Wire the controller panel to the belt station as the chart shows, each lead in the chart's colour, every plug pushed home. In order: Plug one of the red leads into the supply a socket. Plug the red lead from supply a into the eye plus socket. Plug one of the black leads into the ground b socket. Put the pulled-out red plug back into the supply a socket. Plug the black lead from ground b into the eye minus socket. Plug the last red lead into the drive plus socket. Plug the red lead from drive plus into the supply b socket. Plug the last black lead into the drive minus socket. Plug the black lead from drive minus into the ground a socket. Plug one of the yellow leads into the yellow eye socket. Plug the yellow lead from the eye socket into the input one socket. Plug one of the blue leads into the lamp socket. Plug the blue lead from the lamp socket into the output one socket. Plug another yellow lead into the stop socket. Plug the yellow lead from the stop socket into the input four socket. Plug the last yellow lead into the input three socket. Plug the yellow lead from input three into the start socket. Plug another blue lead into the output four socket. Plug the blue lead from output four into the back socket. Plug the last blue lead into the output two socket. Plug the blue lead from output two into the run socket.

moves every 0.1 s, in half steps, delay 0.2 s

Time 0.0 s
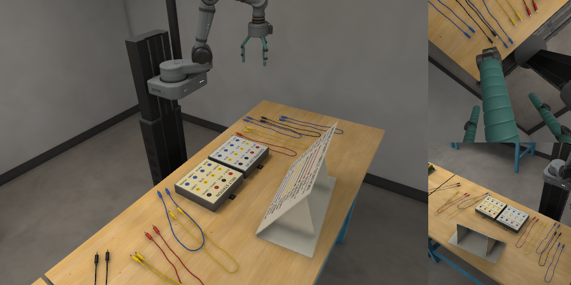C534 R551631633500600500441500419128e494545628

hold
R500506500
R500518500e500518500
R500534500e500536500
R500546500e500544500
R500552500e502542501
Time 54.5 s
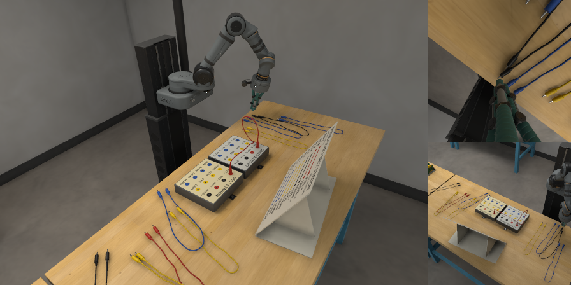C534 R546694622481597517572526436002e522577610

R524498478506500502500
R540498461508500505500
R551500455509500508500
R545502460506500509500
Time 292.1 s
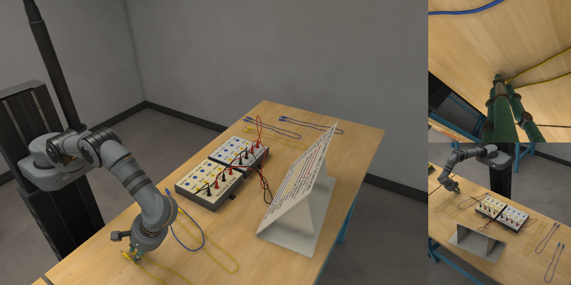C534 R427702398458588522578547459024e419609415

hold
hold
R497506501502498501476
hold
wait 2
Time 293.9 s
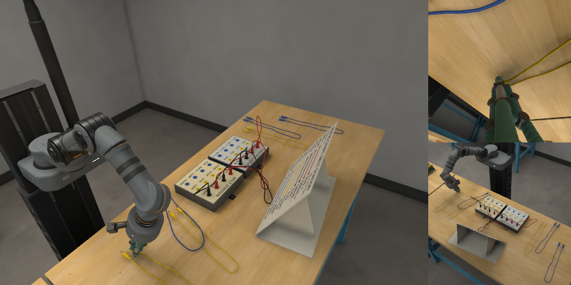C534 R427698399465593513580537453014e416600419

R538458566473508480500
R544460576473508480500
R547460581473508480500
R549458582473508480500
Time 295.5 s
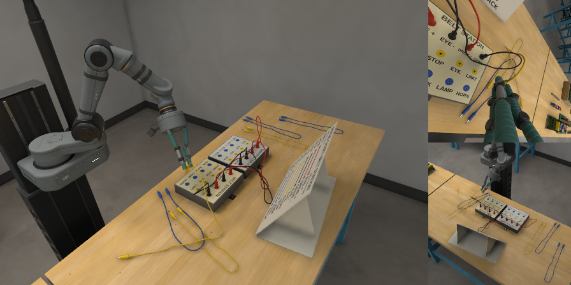C534 R469666467530574440553434446014e404572500

R531546544480508468500
R519562522482508469500
R515564503486506477500
R515558491489506483500
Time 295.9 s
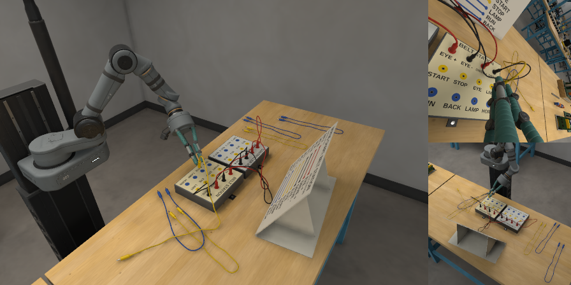C534 R476675477541555427532417455014e417585517

R513540484495504490500
R510522488
R505508492
R501502496
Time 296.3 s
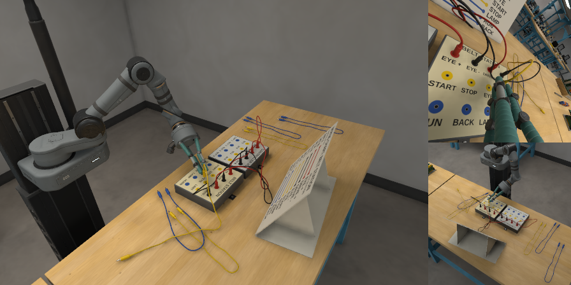C534 R480684475544547424523412459014e426595521

hold
hold
hold
hold
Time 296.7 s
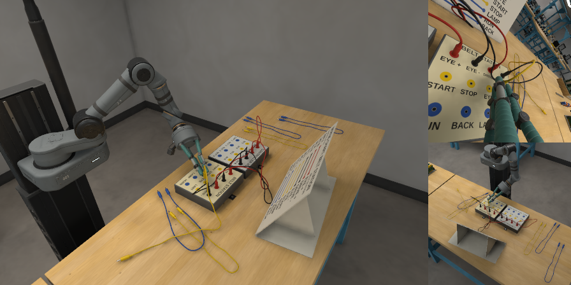C534 R480685475544548424524412458014e426595520

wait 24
R502504501504500501500
R502506501508500503500
R500508500
R500508500
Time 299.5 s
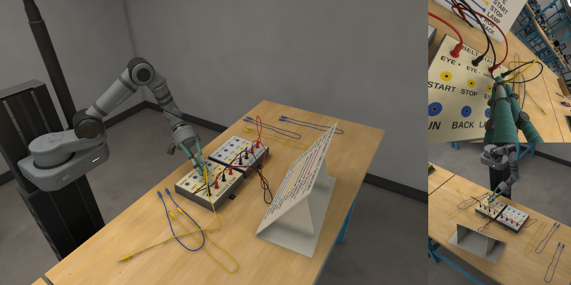C534 R480685475544550425524413456014e426595520

R500508500
R500510500
R500510500
R500508500
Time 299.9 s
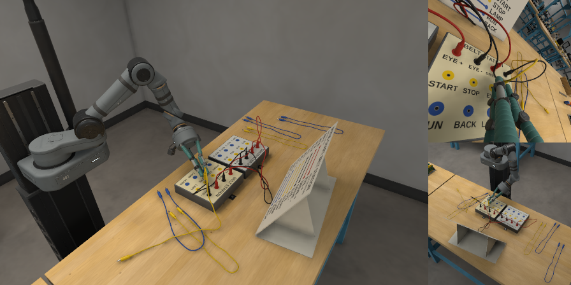C534 R480687475543551426525414455014e426596520

R500506500
R500506500502500501500
hold
hold
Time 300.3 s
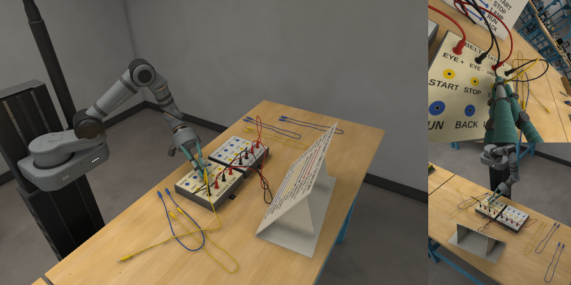C534 R480688475543551425524414455014e427597520

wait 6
R500504500515500510500
R500504500527500517500
R499502497535500520500
R498502499535498520500
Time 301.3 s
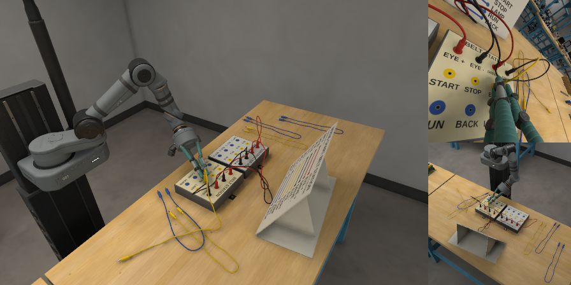C534 R480688475540557429528418450014e425592515

R500502500533498519500
R500504500528500516500
R500510500
R501518503498500499500
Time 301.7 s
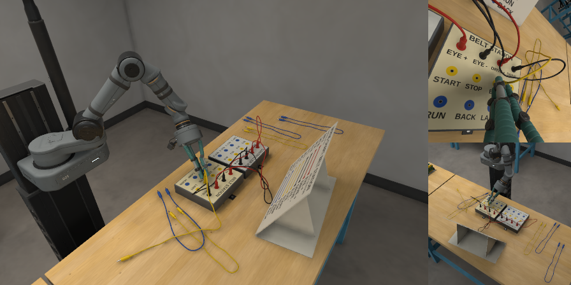C534 R480688475532577445537436433014e422585506

R499522504
R501524503
hold
R501514498505498503500
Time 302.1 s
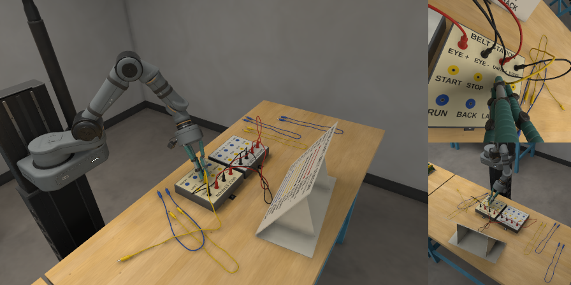C534 R480689475531579447538439431014e422585504

R501508498
R501500498
R500498500
R500496500
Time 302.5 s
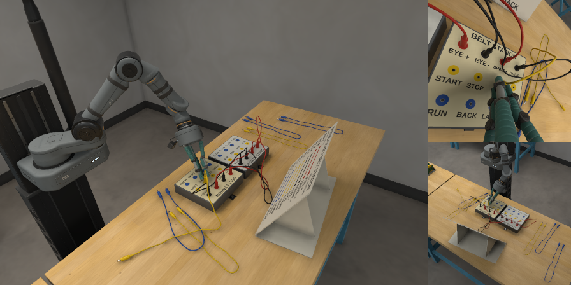C534 R480689475531580449539440430014e421584503

hold
hold
hold
hold
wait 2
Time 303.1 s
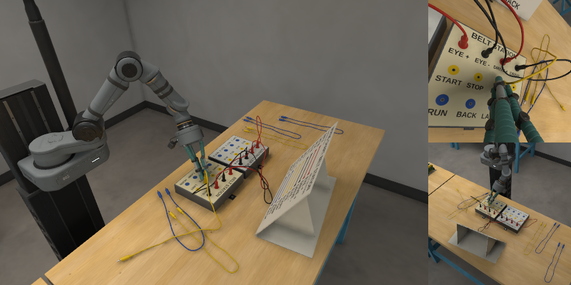C534 R480689475530581449540441429014e421584503

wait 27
R500496500498500499510
hold
hold
hold
hold
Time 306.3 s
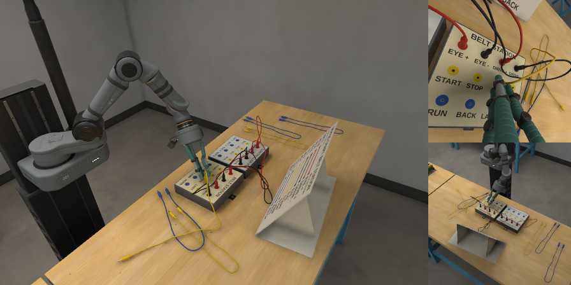C534 R480689475530580449539441430023e421584503

R498496503
R496486507
R493470510
R491458513
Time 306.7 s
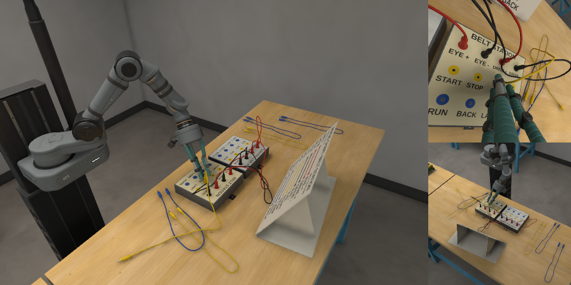C534 R480687476531580449539440430024e420583503

R487448513499496504500
R482444510501492510500
R479440503501486517500
R476438496499482523500
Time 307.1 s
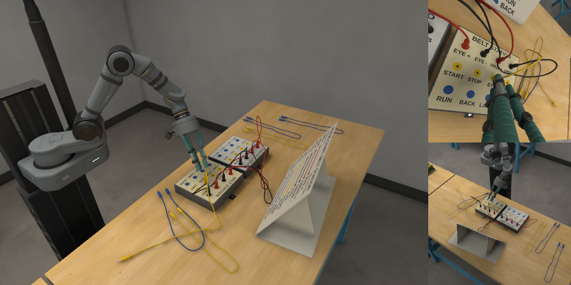C534 R477676478530582450544442431024e413577503

R472438491500478526500
R470440490500476529500
R465450480498476529500
R461464465498476529500
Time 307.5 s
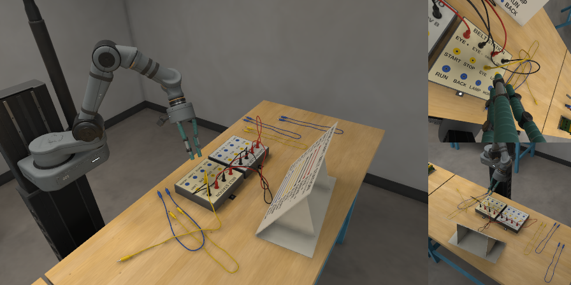C534 R472664478523586454561451438024e406573499

R456478447498476529500
R452492435498474529500
R448500426496474528500
R449502424495476526500
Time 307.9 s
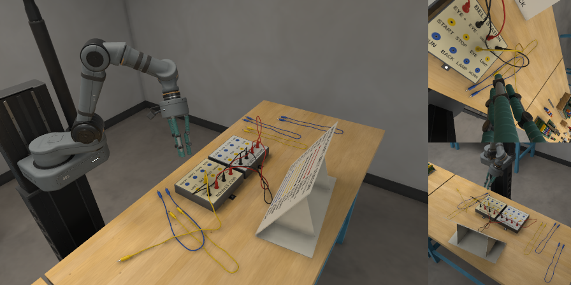C534 R463657469513589457581465453024e400569492

R452512423498474525500
R456526421501472524500
R461540420504472524500
R468550422506474523500
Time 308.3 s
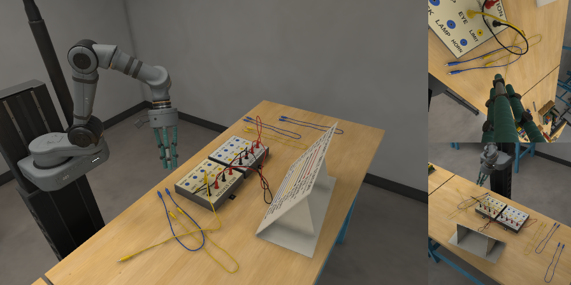C534 R450660450504590458595484474024e395567480

R469554423509474523500
R470552428513474520500
R470550428516474520500
R474546430517474521500
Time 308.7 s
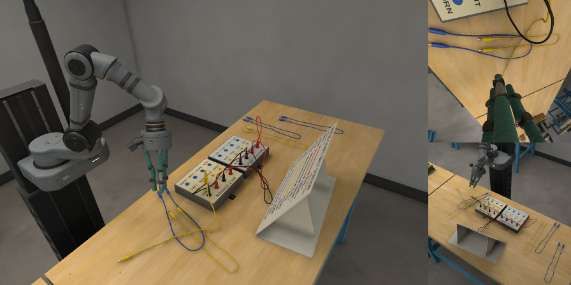C534 R443672434496593465600502494024e399569468

R476544434517474521500
R477544437515474521500
R477542440515474521500
R479540444515474521500
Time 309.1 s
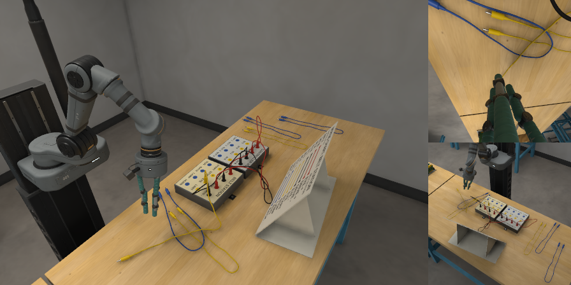C534 R438681421488596474598516512024e403572456

R479540444515476521500
R482538447515476521500
R486530460510480518500
R490520472504486512500
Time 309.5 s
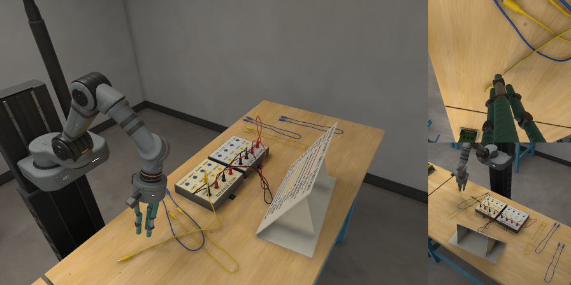C534 R433691407474595484588531535024e412583439

R494510484501492506500
hold
R500500500500500500500
hold
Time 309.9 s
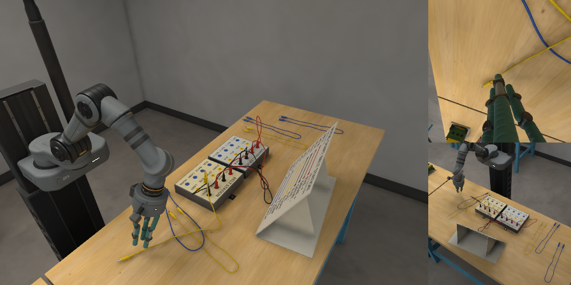C534 R432694403469594484584535542024e415586436

hold
R493502496498500503500
R482508491497502505500
R471514486495502508500
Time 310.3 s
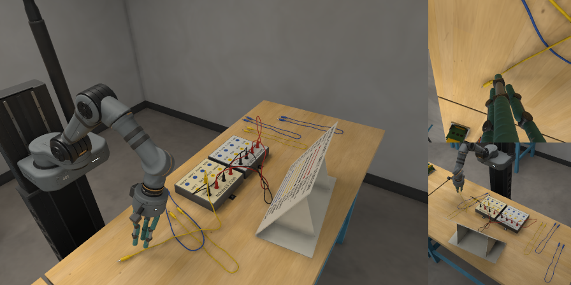C534 R431694403468593484584536542024e415587436

R461518479494504513500
R459520478494504513500
R463520480495504511500
R471520486496502509500
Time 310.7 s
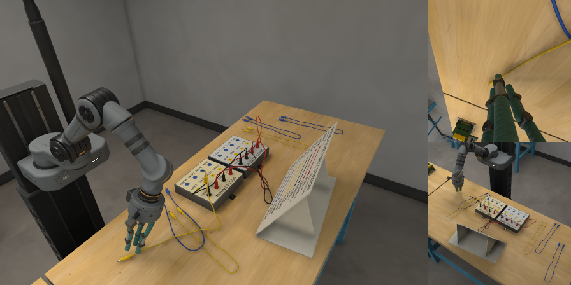C534 R424698399460590481581544538024e417589433

R484522492
R492520497
R498514499
hold
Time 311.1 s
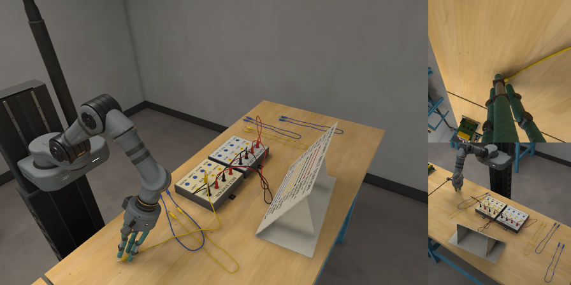C534 R419702397456588480580548537024e418593431

R500504500
hold
hold
R500504500500500500476
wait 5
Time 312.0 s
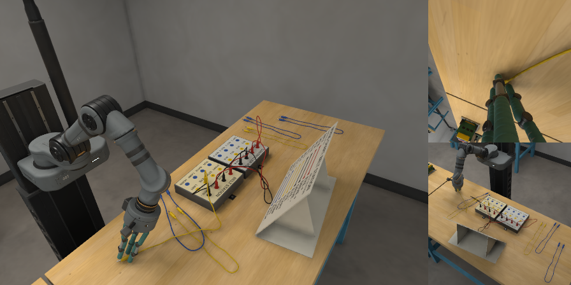C534 R419702397456588480580548536024e418593430

hold
hold
hold
hold
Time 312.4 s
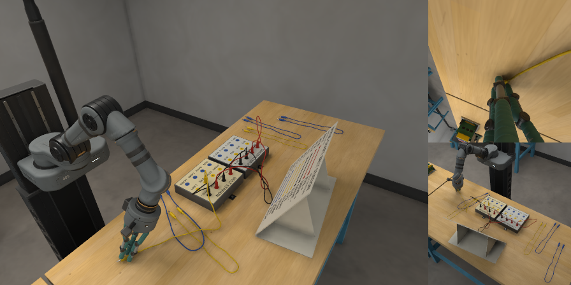C534 R419703397456588480580548537015e418593431

hold
hold
R498492499499502494500
R500480500497504491500
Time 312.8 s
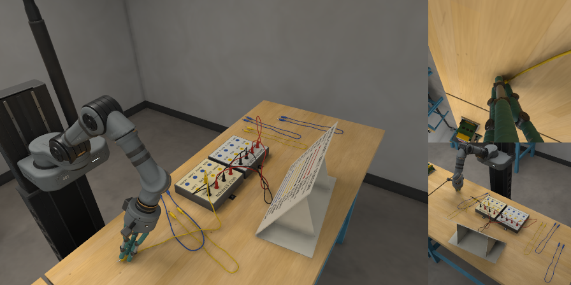C534 R419703397456588480580548536014e418593430

R504464505494506484500
R510452514493508478500
R527448532493510474500
R547452549493510474500
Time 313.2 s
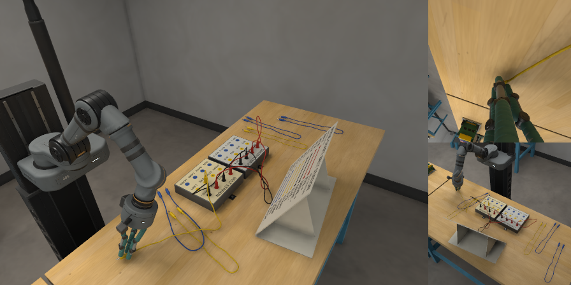C534 R420697397464591478585541532014e411584434

R561454561490510475500e480464571
R567456565489508476500
R565456569491506477500
R566456567492506476500
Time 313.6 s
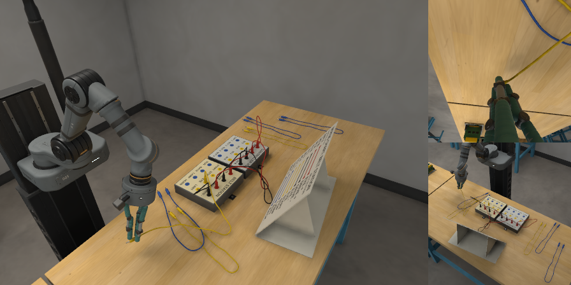C534 R430686408482595473594525523014e405575449

R567456565494506477500
R567456565495506478500
R568456568494504477500
R568456568493504478500
